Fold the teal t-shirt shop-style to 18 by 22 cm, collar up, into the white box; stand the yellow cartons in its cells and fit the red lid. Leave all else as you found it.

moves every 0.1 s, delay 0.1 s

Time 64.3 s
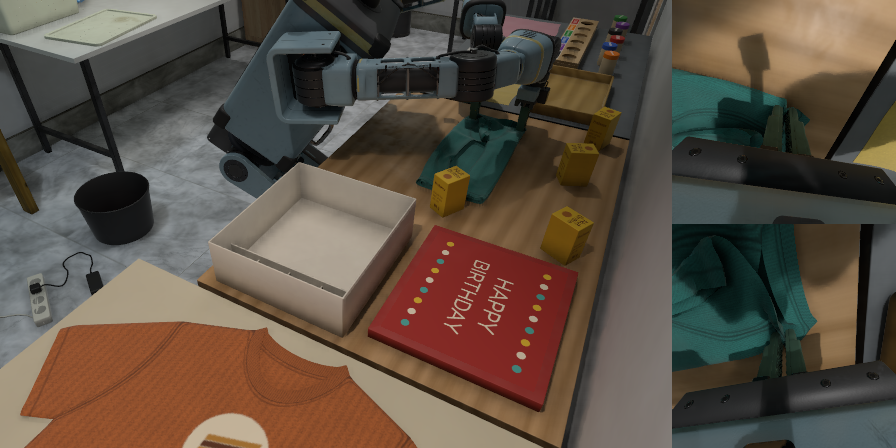C540 R623672555498600497549503587007e569611502 L595672572502600496549503587006e591598649

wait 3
R500504499
hold
hold
R502502501500500499500 L501501502501500500500
R503500503501500499500 L502499504
R505498507502500499500 L504497507502501500500
R506495510502500499500 L505494510
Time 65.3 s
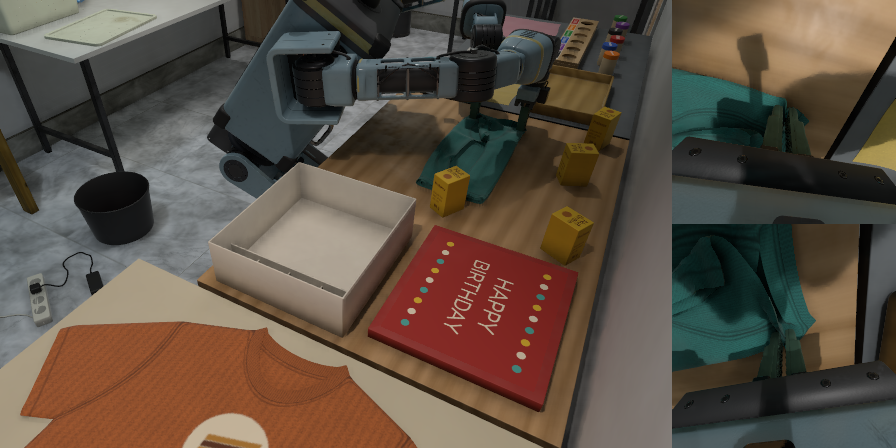C540 R624672556499600498550502587006e569611503 L595672573502600497550502587006e591598650

R507492512 L506491511501500500500
R507490512500500500495 L506490512
R506489511 L507489511
R505487509 L505487509
R503484505502500499500 L502484505501500499500
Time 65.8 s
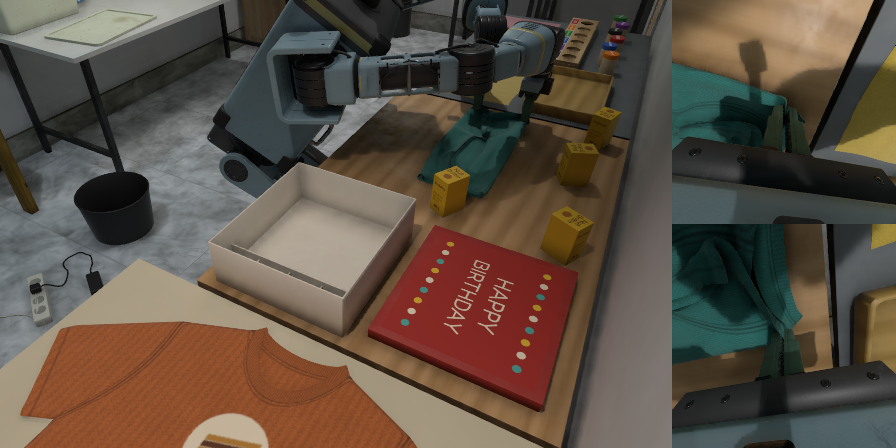C540 R627667562500600499549501587004e570609512 L599667579502600498550501587006e589596656

R500481500503500498500 L500481500503500498500
R498480496504500497500 L498480497504500498500
R498480495505500497500 L497480495505500497500e497483487
R496482492506500497500 L495482492507500496495e497481479
R492483487507500496500 L492483487508500496500e497481473
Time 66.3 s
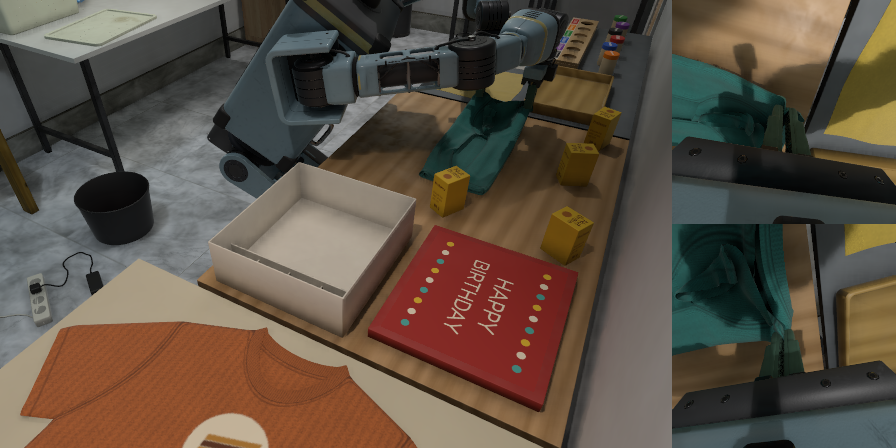C540 R627657562504600506549493587003e568604503 L598656578507600505550493587006e588588650

R489484481508500495500 L490484482508500496500
R488485479508500496500 L489486480508500495500
R490489483507500497500 L490489483507500496500
R493493488505500498500 L492493488505500497500
R496497494503500499500 L496497494
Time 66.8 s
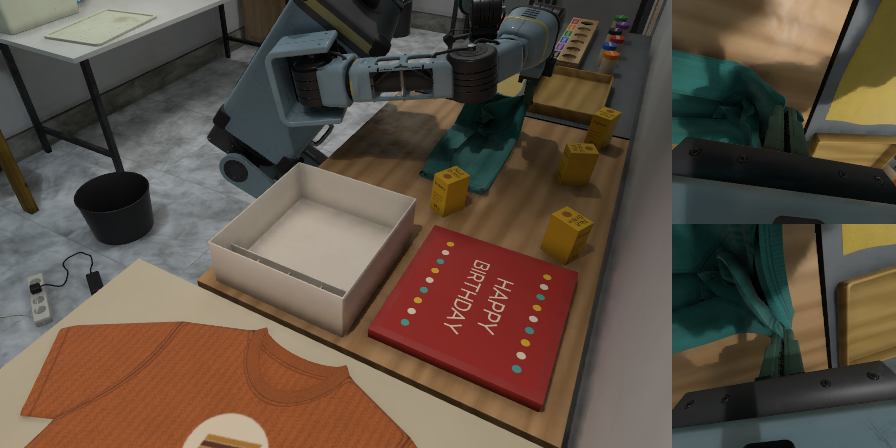C540 R622649552511597519548478585003e563603484 L593649569514597518549477584004e586581634

L499499498501500500500
hold
hold
hold
hold
B500499500
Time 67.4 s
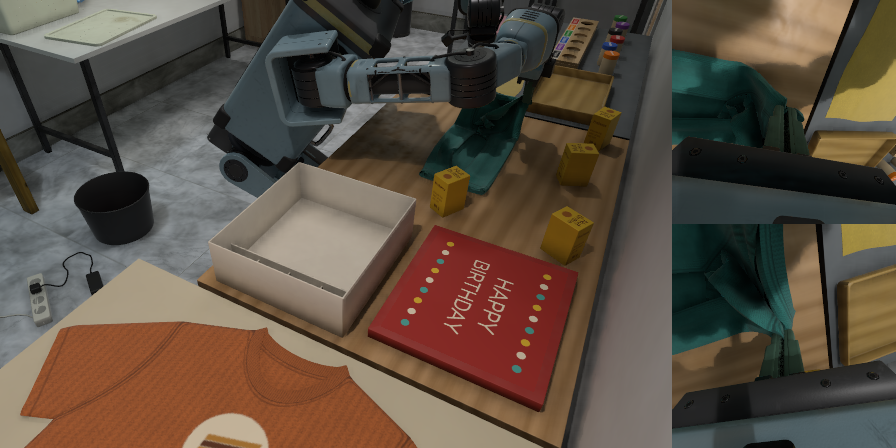C540 R621649551512597521548476584003e563603482 L593648568514597519548476584004e586581633

B499496500
B497491500
B495486500
B493481500
B492477500
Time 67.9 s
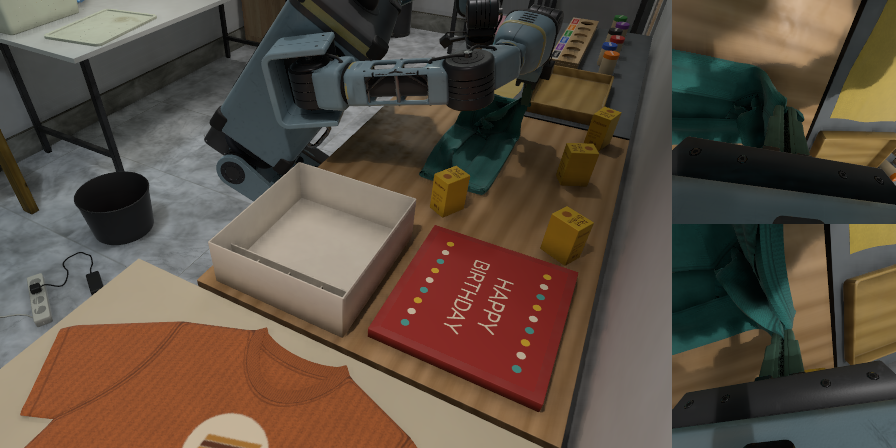C540 R618649546511597521548476584003e560603477 L590648563514597519548476584004e583581628

B491473500
B490470500
B489467500
B488465500
B488464500
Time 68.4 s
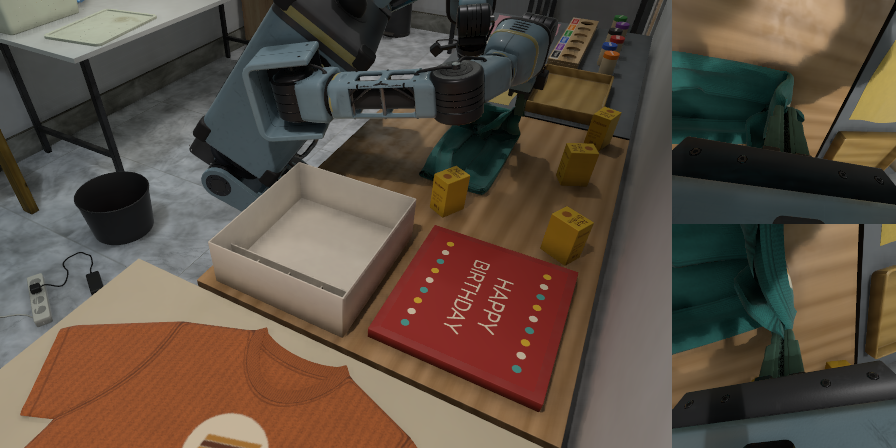C540 R609649531512597521548476584003e551603462 L581648547514597519548476584004e574581613

B487463500
B487463500
B488464500
B489466500
B489469500
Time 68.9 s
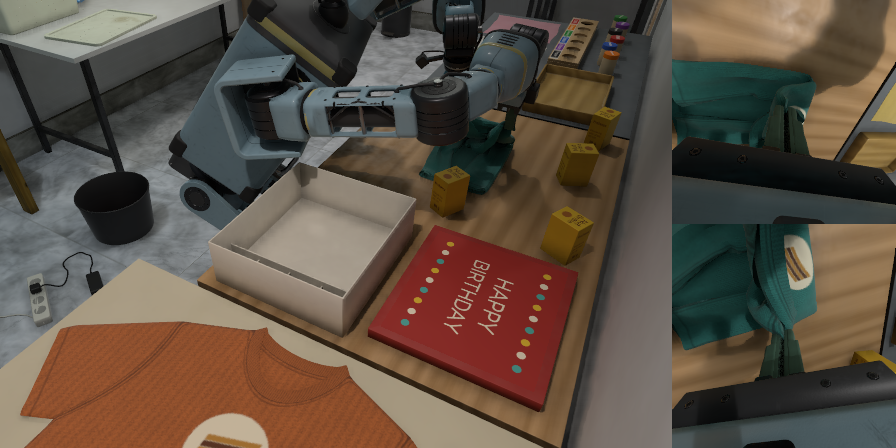C540 R599649513512597521548476584003e541603444 L570648529515597520548476584004e564581595

B490472500
B491475500
R501500501 B493479500
B495483500
B496488499
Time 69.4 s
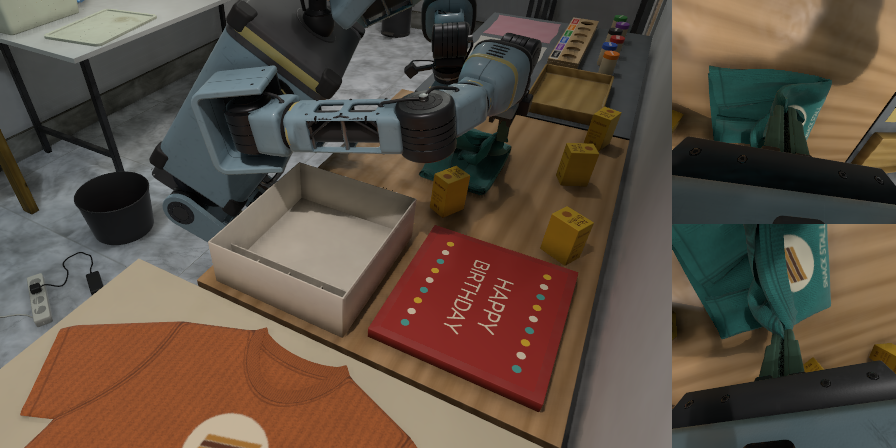C540 R592649501512597521548476584003e534603432 L563648517515597520548476584004e557581583

B497493500
hold
hold
hold
hold
